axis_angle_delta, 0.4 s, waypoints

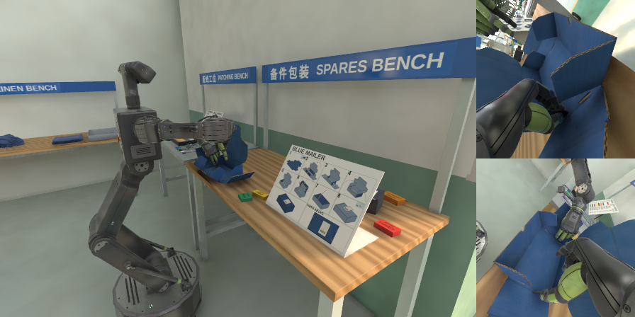R 431 -122 150, 16 3 -99, 0 100 3, 50, tips 15 4 125, 15 94 126, 6 43 74, -10 40 66, -22 39 60. L 482 110 31, 38 -2 -92, -2 100 -3, 0, tips 15 -40 123, 24 -52 124, 6 -51 124, -10 -43 56, -22 -42 50. Base. Camera -118 -1263 543, 47 83 -31, 86 -50 -3

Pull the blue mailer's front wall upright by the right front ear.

right position: -2.1 -2.3 -1.8; rotation: 0.06 -1.00 0.06 12.8; gripper: 2.7; thumb: 0.0 1.5 0.0; index: 0.0 -1.8 0.0; middle: 0.0 0.0 0.0; ring: 0.0 0.0 0.0; little: 0.0 0.0 0.0
left position: 0.0 0.1 -0.6; rotation: 0.40 0.90 0.15 0.7; thumb: 0.4 -3.0 -1.5; index: -0.5 1.7 -0.9; middle: -0.1 1.3 -0.7; ring: 0.0 0.0 0.0; little: 0.1 0.1 0.0
base: 0.0 0.0 0.0
